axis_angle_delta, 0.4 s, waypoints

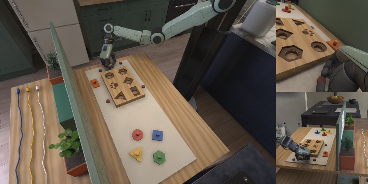R 490 -490 17, -3 26 -96, 99 12 0, 8, tips 22 35 130, 24 72 132, 8 52 89, -14 49 80. Base. Camera 1073 103 748, -54 -32 -78, -57 82 6

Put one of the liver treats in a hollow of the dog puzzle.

position: 0.2 0.9 3.5; rotation: -0.04 -0.03 -1.00 2.0; gripper: 0.0; thumb: 0.0 0.3 -0.2; index: 0.0 -0.4 -0.2; middle: 0.0 0.0 -0.6; ring: 0.0 0.0 -0.6
base: 0.0 0.0 0.0
